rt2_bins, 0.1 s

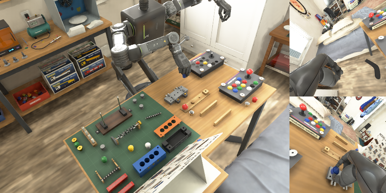R 527 -109 916, 0 0 -100, 99 -11 0, 12, tips 15 27 124, 15 65 126, 7 44 64, -10 42 58, -21 41 52. L 369 463 992, 0 0 -100, -95 -31 0, 0, tips 12 -44 121, 24 -48 125, 6 -53 126, -10 -42 61, -22 -40 55. Base. Camera 1192 -866 1735, -59 40 -70, 63 77 -10

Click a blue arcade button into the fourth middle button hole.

0 124 143 126 127 128 135 255 128 128 128 128 128 128 128 128 128 128 128 128 128 128 128 128 128 128 128 128 128 254 128 128 128 128 128 128 128 128 128 128 128 128 128 128 128 128 128 128
